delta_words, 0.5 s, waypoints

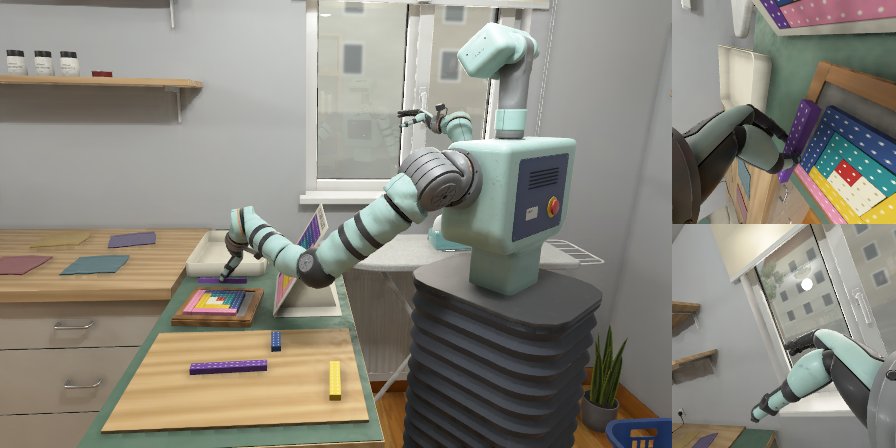R 222 53 1532, -97 19 14, 6 -38 92, 81, tips 13 -10 103, 18 89 104, 3 90 105. L -308 483 1157, -51 83 -22, -1 -26 -97, 8, tips 13 -25 104, 14 -54 105, 6 -38 53. Base. Camera 551, 0 27 96, 100 -2 0

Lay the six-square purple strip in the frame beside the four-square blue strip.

R up 1 near 1 tipaway 0 L left 1 down 14 away 14 tipaway 0 close 8t501487496i501513496m500500500 B500500500
